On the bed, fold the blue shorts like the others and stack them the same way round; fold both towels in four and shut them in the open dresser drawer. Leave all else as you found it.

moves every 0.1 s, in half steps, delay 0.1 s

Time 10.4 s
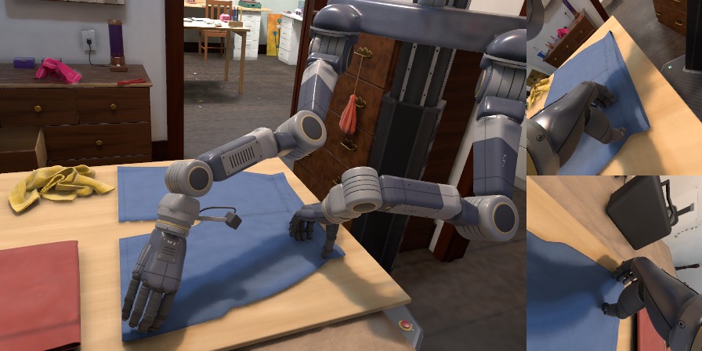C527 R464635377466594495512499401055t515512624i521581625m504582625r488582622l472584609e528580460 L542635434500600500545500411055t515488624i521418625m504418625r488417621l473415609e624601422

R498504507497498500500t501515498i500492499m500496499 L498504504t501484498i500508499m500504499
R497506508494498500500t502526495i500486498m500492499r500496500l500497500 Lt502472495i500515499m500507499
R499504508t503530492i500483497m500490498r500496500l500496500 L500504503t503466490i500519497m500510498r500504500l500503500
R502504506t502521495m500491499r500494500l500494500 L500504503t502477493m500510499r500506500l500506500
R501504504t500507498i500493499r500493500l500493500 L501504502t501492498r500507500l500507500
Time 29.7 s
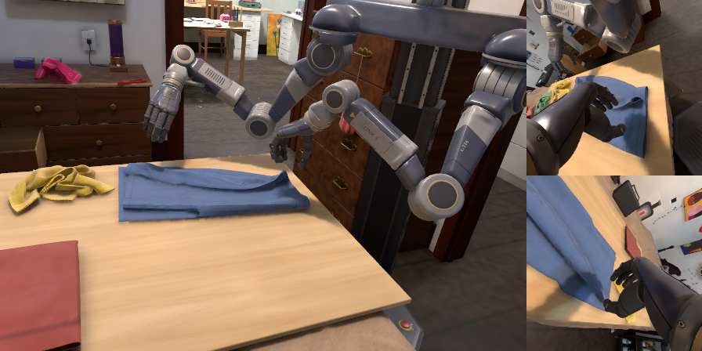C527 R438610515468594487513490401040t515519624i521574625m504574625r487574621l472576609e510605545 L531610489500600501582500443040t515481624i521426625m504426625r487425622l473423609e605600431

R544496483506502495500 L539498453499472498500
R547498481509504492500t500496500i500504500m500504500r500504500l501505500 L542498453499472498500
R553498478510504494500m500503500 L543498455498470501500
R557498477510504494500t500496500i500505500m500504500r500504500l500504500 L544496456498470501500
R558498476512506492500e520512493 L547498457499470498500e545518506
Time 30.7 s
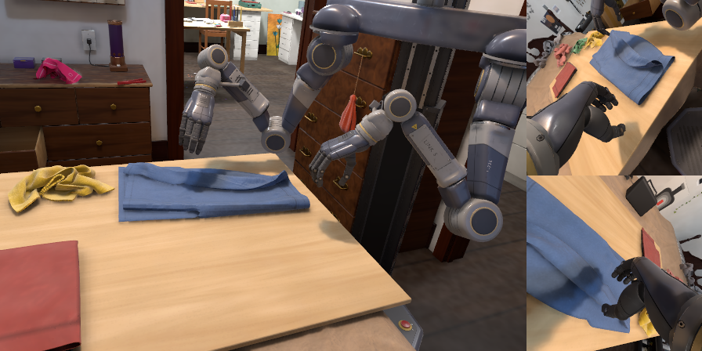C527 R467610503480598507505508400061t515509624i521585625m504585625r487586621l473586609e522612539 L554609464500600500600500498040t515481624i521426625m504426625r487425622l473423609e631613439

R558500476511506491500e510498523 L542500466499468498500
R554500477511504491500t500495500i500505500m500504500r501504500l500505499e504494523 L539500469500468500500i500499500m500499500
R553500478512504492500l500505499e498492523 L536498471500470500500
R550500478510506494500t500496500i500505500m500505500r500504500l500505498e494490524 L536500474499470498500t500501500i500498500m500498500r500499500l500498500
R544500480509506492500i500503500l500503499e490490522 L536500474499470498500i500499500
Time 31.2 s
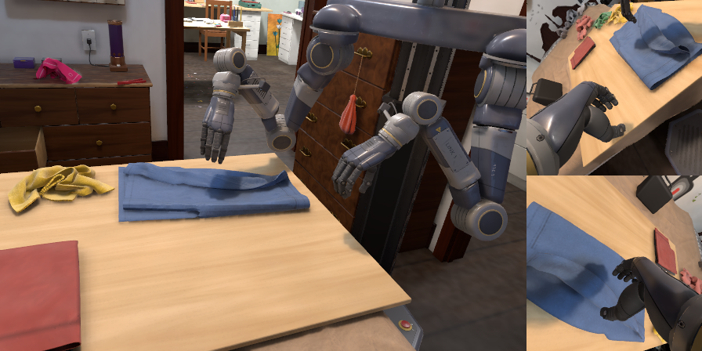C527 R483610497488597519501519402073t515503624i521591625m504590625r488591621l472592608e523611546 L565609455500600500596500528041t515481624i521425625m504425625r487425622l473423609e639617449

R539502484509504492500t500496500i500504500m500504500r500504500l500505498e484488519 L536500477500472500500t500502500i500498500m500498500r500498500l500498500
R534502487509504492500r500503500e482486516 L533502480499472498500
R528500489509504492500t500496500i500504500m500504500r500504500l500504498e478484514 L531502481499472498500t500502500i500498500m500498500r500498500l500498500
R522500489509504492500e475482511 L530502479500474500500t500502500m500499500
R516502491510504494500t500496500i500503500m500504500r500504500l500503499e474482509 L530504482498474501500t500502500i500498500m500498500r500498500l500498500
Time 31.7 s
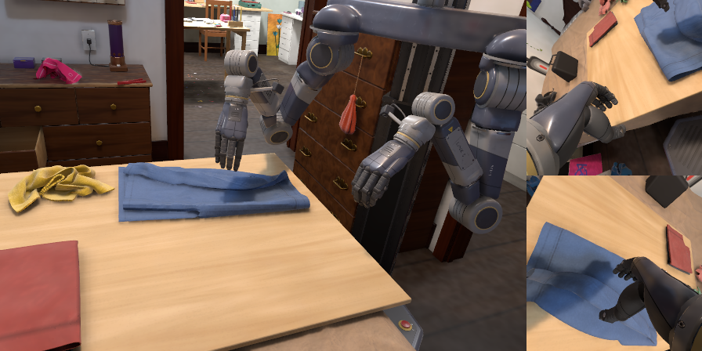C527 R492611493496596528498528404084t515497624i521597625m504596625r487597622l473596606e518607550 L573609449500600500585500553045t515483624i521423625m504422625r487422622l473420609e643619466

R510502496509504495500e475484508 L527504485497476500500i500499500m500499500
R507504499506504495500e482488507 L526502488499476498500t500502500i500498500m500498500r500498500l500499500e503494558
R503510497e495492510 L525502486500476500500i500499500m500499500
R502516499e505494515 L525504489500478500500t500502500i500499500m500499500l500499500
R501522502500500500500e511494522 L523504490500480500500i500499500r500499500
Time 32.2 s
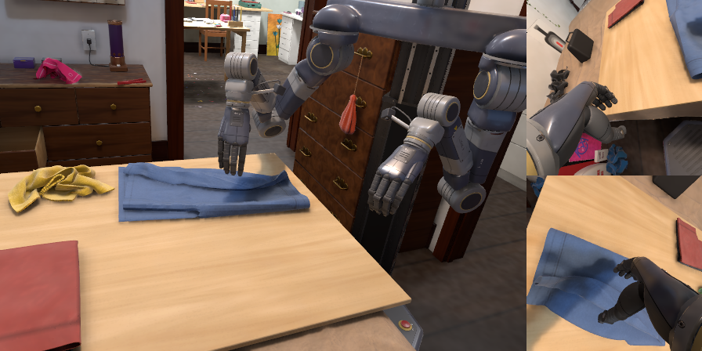C527 R494613492501594534497534406090t514494624i521599625m504599625r487600622l472599605e514604553 L580610445500600500570500571050t515486624i521421625m504420625r487420622l473418609e644617486

R503526503e516496521 L520502493500482500500m500499500r500499500l500498500
R504530502e522506513 L518502493500482500500t500501500i500499500
R503532500e528512505 L518502493500484500500t500501500i500499500m500499500r500499500
R502530499 L517502496499486498500m500499500
R501526502 L516502497497486500500t500501500i500499500m500499500r500499500
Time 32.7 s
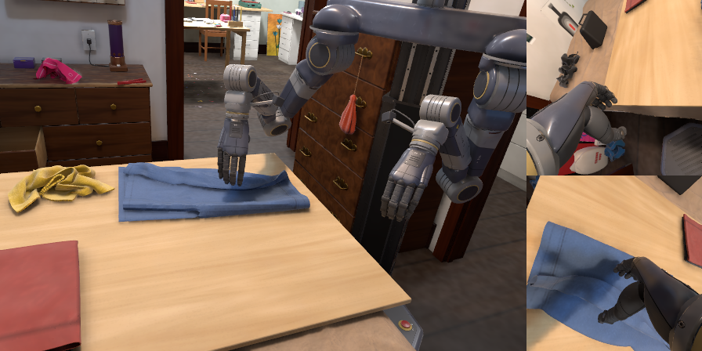C527 R494621492501594534497534406090t514494624i521599625m504599625r487600622l472599605e520605556 L585611442500600500557499582052t515487624i521419625m504419625r487419622l473416609e646615493

R501522502 L513502497498488501500
R503516500 L510500496500490500500
R503508500
hold
hold
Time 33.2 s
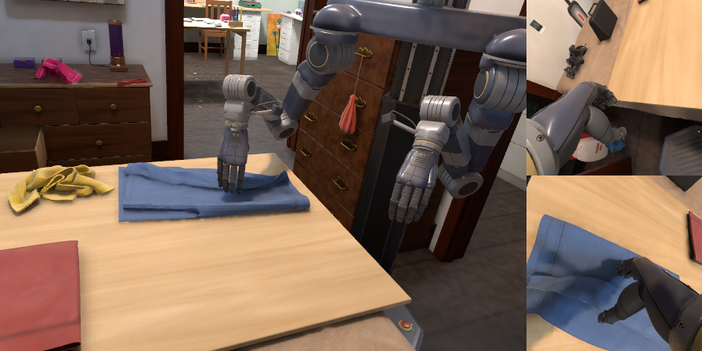C527 R494626492501594534497534406090t514494624i521599625m504599625r487600622l472599605e524607556 L587611441501600500550500587054t515488624i521419625m504419625r487418622l473416609e647614495

hold
Re488488513
Re478474530
Re473464536
Re472462535
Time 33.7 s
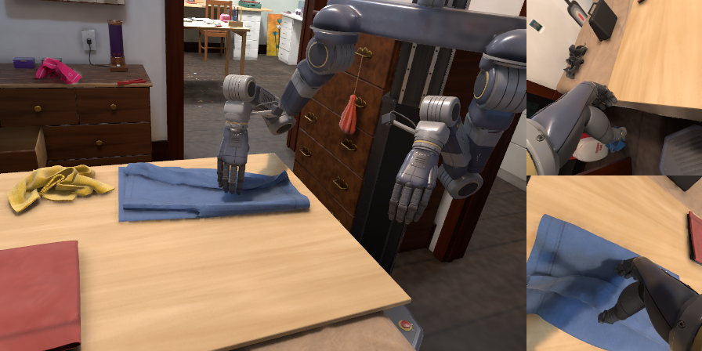C527 R494626492501594534497534406090t514494624i521599625m504599625r487600622l472599605e520602561 L587611441501600500550500587054t515488624i521419625m504419625r487418622l473416609e647614495

R501500502e472458535
R500506500e466442543
R500512503e459424551
R499514508e461418547
R498510510e466420540
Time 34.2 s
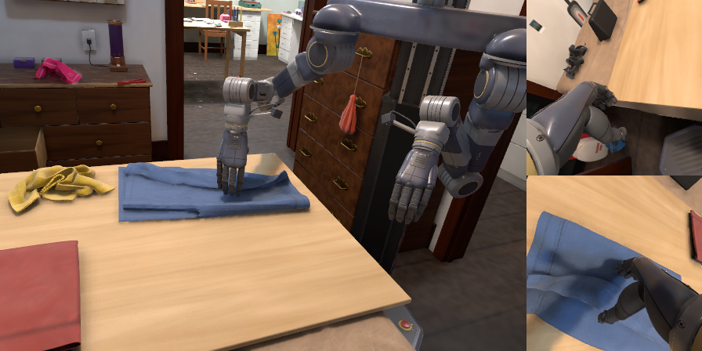C527 R494628493501594535497535406090t514494624i521599625m504599625r487600622l472599605e512589571 L587612442501600500550500587054t515488624i521419625m504419625r487418622l473416609e647614495

R499504511498498501500e475428529 L503500500
R499500514e481436521
R497498518500496500500e483432523
R494498521500496500500e481420521
R494500524500496500500e483412517
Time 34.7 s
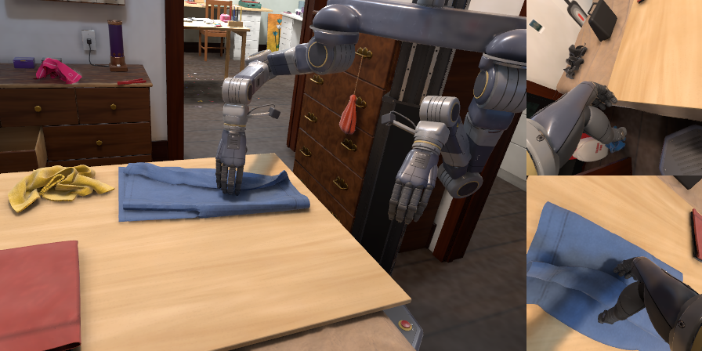C527 R492629497500594535499535406090t514494624i521599625m504599625r487600622l472599605e504564580 L587612442501600500550500587054t515488624i521419625m504419625r487418622l473416609e647614495

R494500526500496500500e489416512
R494498526500494500500e492424507
R494498526e497428505
R494498524500496500500e500438503
R494498524500496500500e501446502
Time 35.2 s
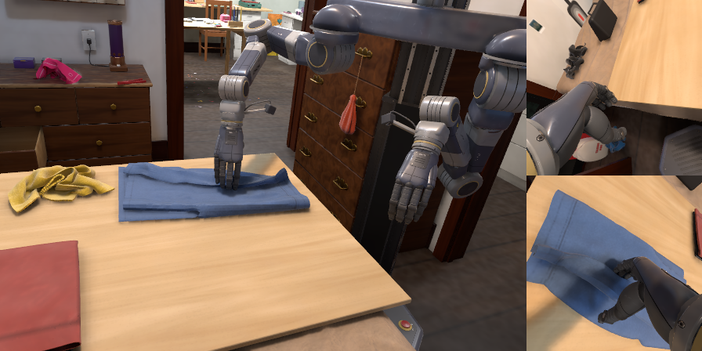C527 R490629504499594535503535406090t514494624i521599625m504599625r487600622l472599605e502547582 L587612442501600500550500587054t515488624i521419625m504419625r487418622l473416609e647614495

R496498522500496500500e502450499
R494494521500496500500e503456497
R496490517500494500500e504460499
R497488515e505462496
R496488514500496500500e503462495
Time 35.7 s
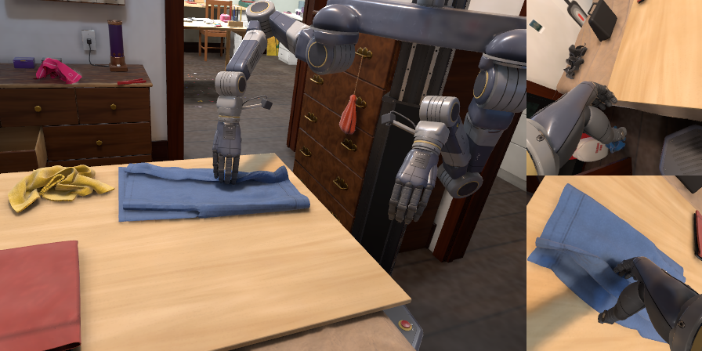C527 R488627510497594534508534406090t514494624i521599625m504599625r487600622l472599605e503531581 L587612442501600500550500587054t515488624i521419625m504419625r487418622l473416609e647614495

R495488512500496500500e503466495
R499490508e504478499
Re503492500
hold
hold
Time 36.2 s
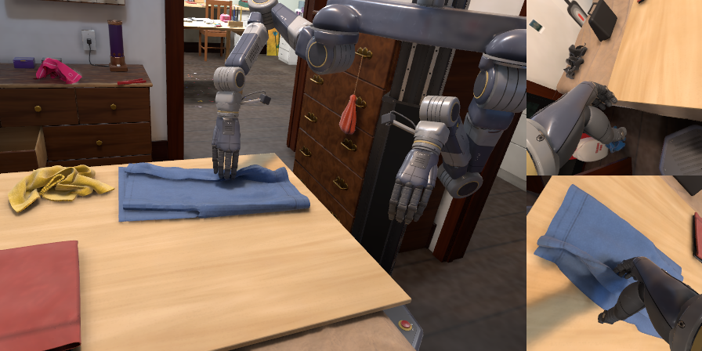C527 R487625512497594534509534407090t514494624i521599625m504599625r487600622l472599605e503526580 L587612442501600500550500587054t515488624i521419625m504419625r487418622l473416609e647614495

hold
hold
B500499496
B500498487
R500500500 B500496475
B500494464
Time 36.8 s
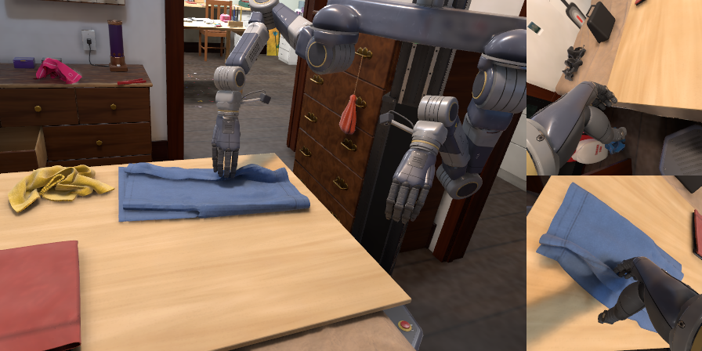C527 R487625517498594535505535406090t514494624i521599625m504599625r487600622l472599605e505526584 L584612443500600500553500585054t515488624i521419625m504419625r487418622l473416609e645614493

B500492454
B500491446
B500490438
B500488432
B499487428
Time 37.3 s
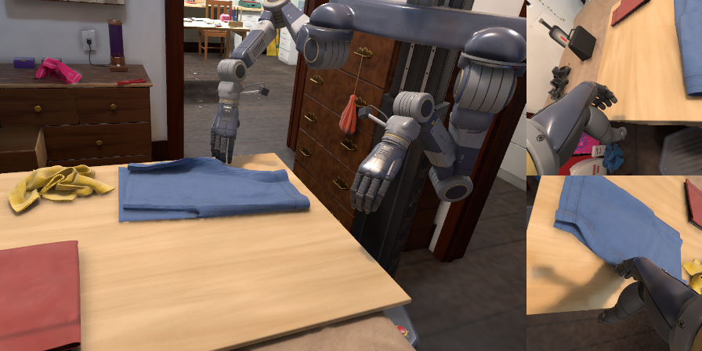C527 R486625545505594534485535407090t514494624i521599625m504599625r487600622l472599605e519526607 L565612452501600500571500571054t515488624i521419625m504419625r487418622l473416609e636614488

B499487425
B500488423
B500488423
B499488426
B499488430
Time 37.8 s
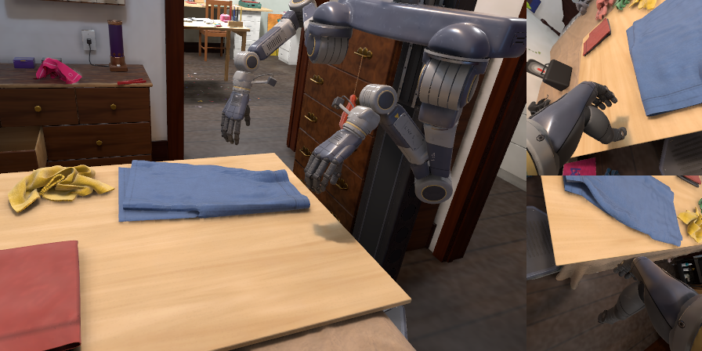C527 R493626579514594531461534414090t514494624i521599625m504599625r487600622l472599605e539526628 L545612468500600499587500550054t515488624i521419625m504419625r487418622l473416609e625614484

B500489435
B500490441
B500491450
B500493459
B500495469
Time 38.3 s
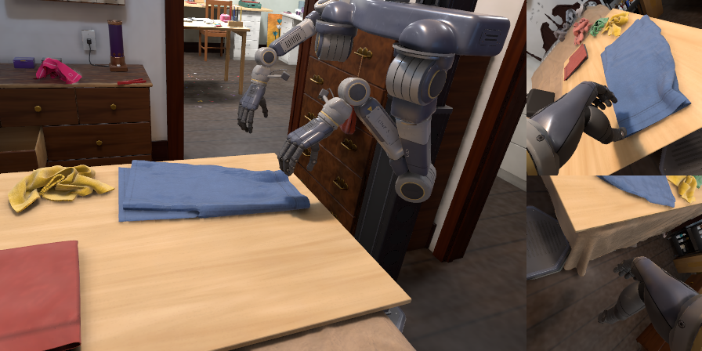C527 R507626607521594527442534426090t514494624i521599625m504599625r487600622l472599605e566526645 L531612487500600499596500528054t515488624i521419625m504419625r487418622l473416609e611614484

B500497480
B500499491
hold
hold
hold
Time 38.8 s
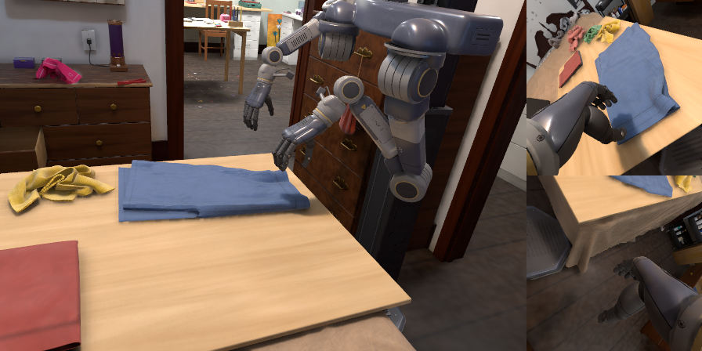C527 R511625611522594526439534428090t514494624i521599625m504599625r487600622l472599605e571526647 L530612490500600499597500524054t515488624i521419625m504419625r487418622l473416609e609614484

hold
L495508504
L491516508500498500500i500501500m500501500
L488524513
L485528516501496502500t500499500m501500500r500501500l500501500
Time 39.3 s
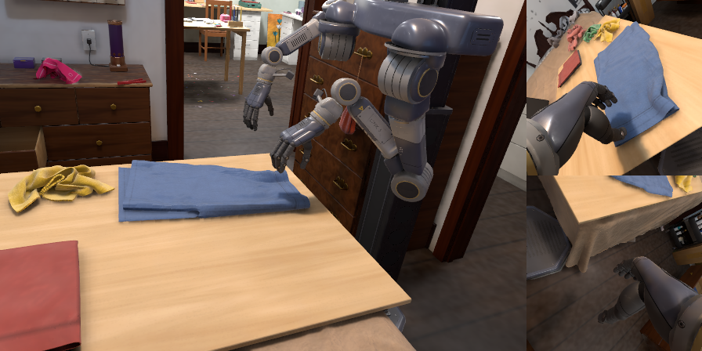C527 R510626611522594526439534428090t514494624i521599625m504599625r487600622l472599605e571526647 L528615492500600499597500525053t515488624i521419625m504419625r487418622l473416609e611614485

L485534513501496502500m500501500
L486538512500496500500m500501500r500502500l500502500
L491540508500496500500t500494500i500503500
L495540504501496502500t500499500i500501500
L500538500
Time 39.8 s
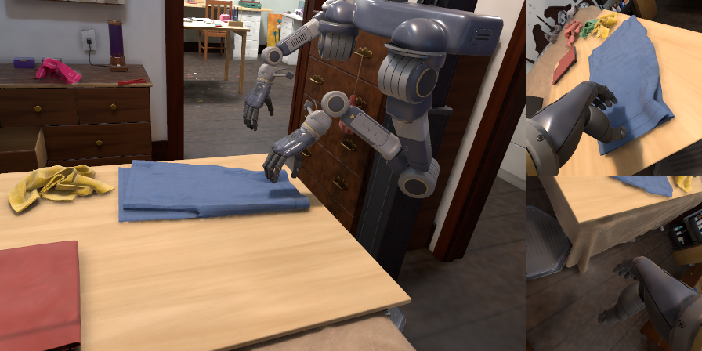C527 R510626611522594526439534428090t514494624i521599625m504599625r487600622l472599605e571526647 L524626495500600500596500529048t515484624i521421625m504420625r487420622l473418609e617611487

L502536499
L502530499
L502522499
L502512499
L502504499
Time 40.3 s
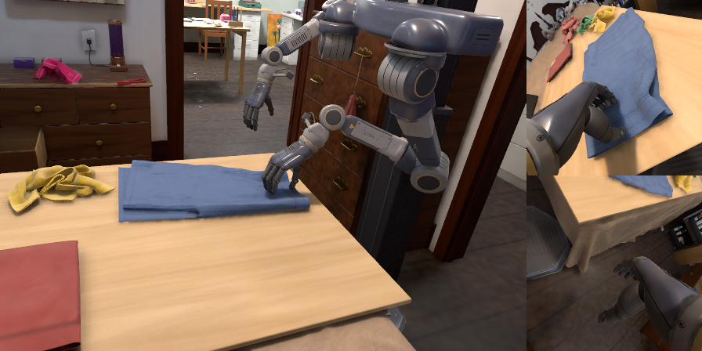C527 R510626611522594526439534428090t514494624i521599625m504599625r487600622l472599605e571526647 L524633495500600500596500529050t515486624i521421625m504420625r487420622l473418609e622608487

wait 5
L500500497
hold
hold
hold
L502502499
L502506499500500503500
L502510499
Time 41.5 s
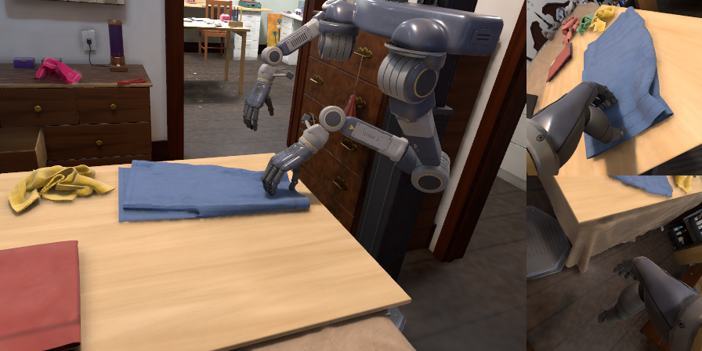C527 R510626611522594526439534428090t514494624i521599625m504599625r487600622l472599605e571526647 L524634495499600500596501529050t515486624i521421625m504420625r487420622l473418609e623607487

L503510500500500503500
L502510499
L502508499498500501500
Lm500501500
L502506499t501500501
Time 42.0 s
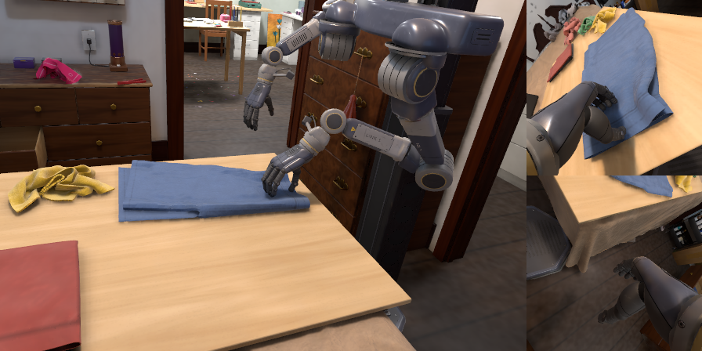C527 R511626611522594526439534428090t514494624i521599625m504599625r487600622l472599605e571526647 L524634495498600499596502529050t515486624i521421625m504421625r487420622l473418609e624606487

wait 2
L502506499t501496500i500502500m500501500r500506500l500506500
L499504498t501488499i500506500m500503500
Lt501480497i499510499m500505499
Li499509499m500506499r500503500l500502500
Lt501486497i500507499m500506499r500505500l500504500
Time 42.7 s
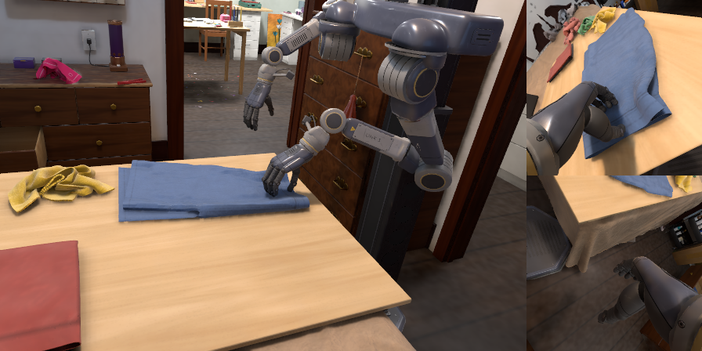C527 R511625611522594526439534428090t514494624i521599625m504599625r487600622l472599605e571526647 L524634495498600499596502529033t515475623i521428625m504424625r487426622l473424609e624607487

L499504498t501496499m500505500r500506500l500506500
L500506497t500501501r500506500l500506500
Lt500503501i500500501l500504500
Lt500503501r500503500l500503500
Lt500504501
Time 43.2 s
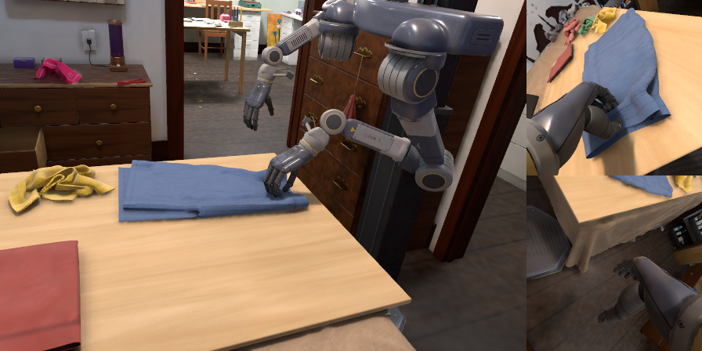C527 R510626611522594526439534428090t514494624i521599625m504599625r487600622l472599605e571526647 L524635495497600499596503529023t516470623i521432625m504430625r487434622l473432610e624606487

Li500499500
L500506500t500507501i500497500m500499500r500496500l500496500
Lt499509502i500494501m500497501r500492500l500492500
L502504499t500510502m500496501r500492500l500492500
Lt500511502i500495500
Lt500511501m500497500
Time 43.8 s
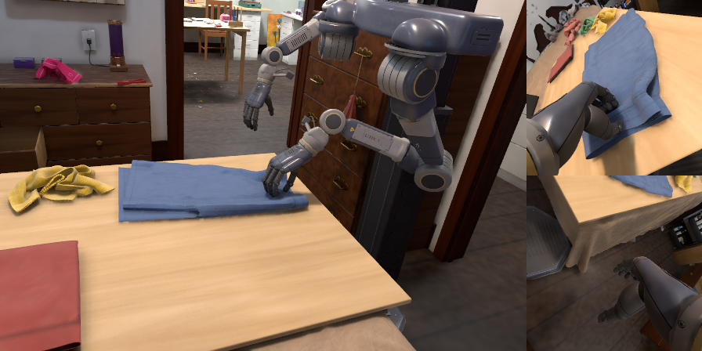C527 R510626611522594526439534428090t514494624i521599625m504599625r487600622l472599605e571526647 L523634495497600499596503529031t515473623i521428626m504427625r487427622l473425610e624607487

Lt500512501
Lt500512501
L503508500t500501501i500501500m500501500r500505500l500505500
L502508499t500492499i500505499m500503499
Lt501484497i500509499m500505499
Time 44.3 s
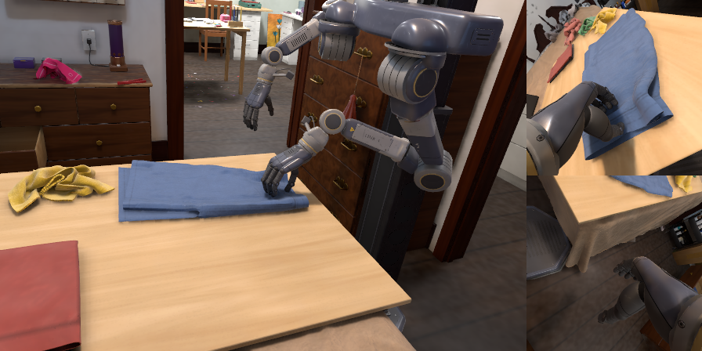C527 R511625611522594526439534428090t514494624i521599625m504599625r487600622l472599605e571526647 L523634495497600499596503529035t515477624i521427625m504426625r487430622l473428610e623607487

Lt502480495i500510498m500505499
L499506498t503478494i500510498m500506499r500501500l500501500
Lt502486496r500503500l500503500
L499504498t501493498m500504499r500504500l500504500
L500506497t499502501i500502500m500503500r500504500l500504500
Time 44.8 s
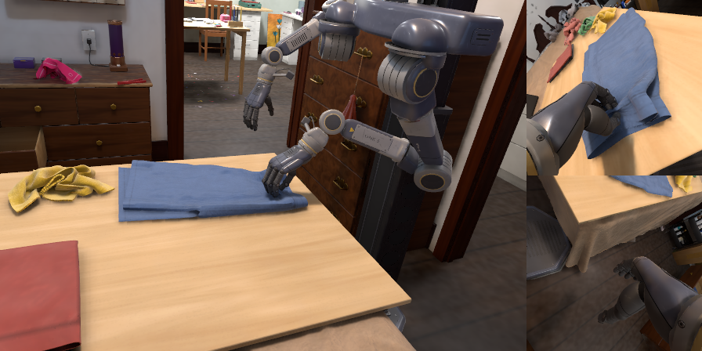C527 R510626611522594526439534428090t514494624i521599625m504599625r487600622l472599605e571526647 L523635495497600499596503529008t517457619i521437623m504433624r487433622l473431610e623607487

Lt499505503i500500501m500502501r500503500l500503500
Lt499506503i500499501m500500501r500503500
L502506499t499506503m500501501l500502500
Lt499506502r500503499l500502500
L502508499t499504501l500502500
L502508499t499504501m500501500l500502500
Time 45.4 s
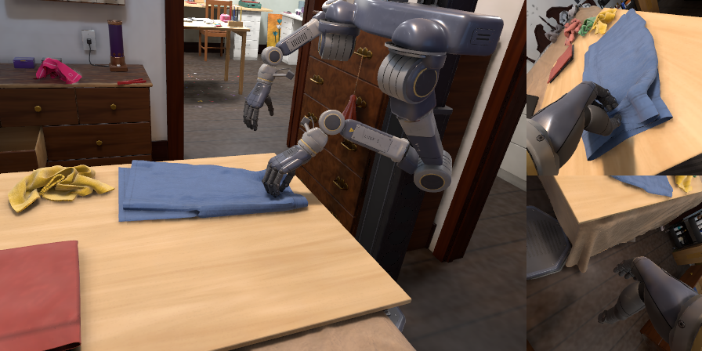C527 R510625611522594526439534428090t514494624i521599625m504599625r487600622l472599605e571526647 L523635495497600499596503529010t516461622i521437624m504434625r487437622l473435610e623607487

L502506499t499500500i500502500m500502500
Lt500493498i500505499m500503499
L502508499t501489497i500507499m500504499
Lt501490497r501502500
Lt501484494i499509498m500506499l500501500
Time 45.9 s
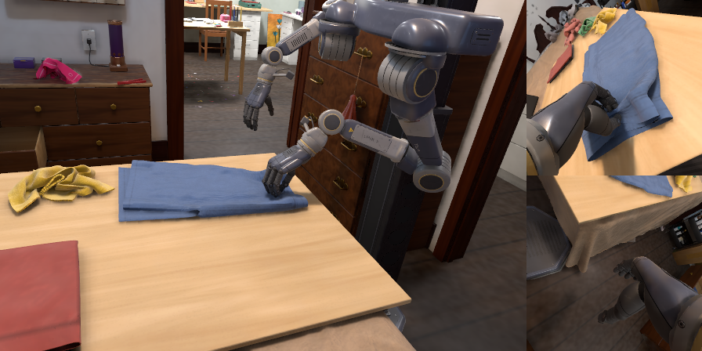C527 R511625611522594526439534428090t514494624i521599625m504599625r487600622l472599605e571526647 L523635495497600499596503529006t516459622i521440624m504437624r487438621l473437610e623607487

L500508497t501486495r500503500l500502500
L499506496t501483492i499510496m500507498r500503500l500502500
L500508497t501485493r500503500l500503500
L500508497t502480490i500513495m501508497
L500506497t502480490
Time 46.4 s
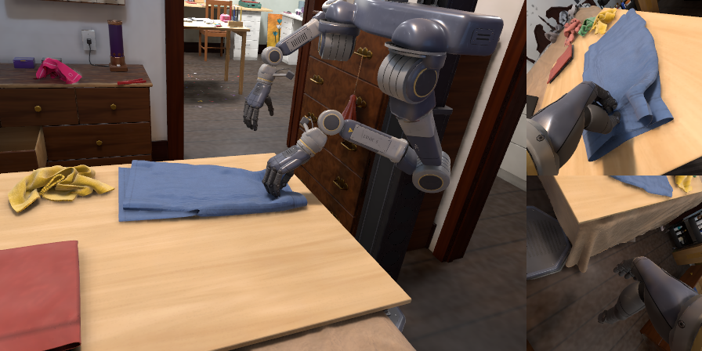C527 R511625611522594526439534428090t514494624i521599625m504599625r487600622l472599605e571526647 L522635495497600499596503529000t516455621i520441624m504439624r488442622l473440610e622608487

Lt503478488i500515494m501508497
Lt503477488i499516494r500502500l500501500
Lm500507498
L499506498
Lt503476487i500517493m500508497r500502500l500501500
Ll500502500
